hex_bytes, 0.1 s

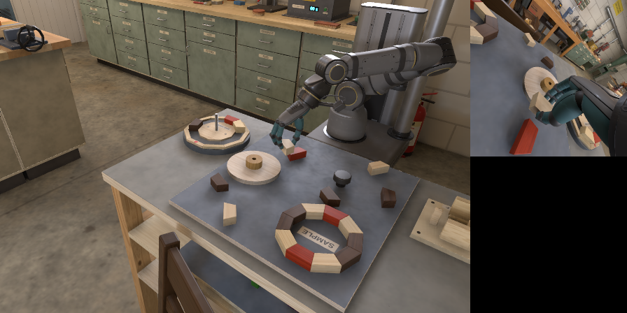R 145 460 771, 0 100 0, -96 0 -30, 23, tips 12 21 104, 17 56 106, 3 57 105. Base. Camera 535, 1 55 84, 100 -1 0

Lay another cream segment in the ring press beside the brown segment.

7278E97FE80780180AE72800800800800800800800800800800800800
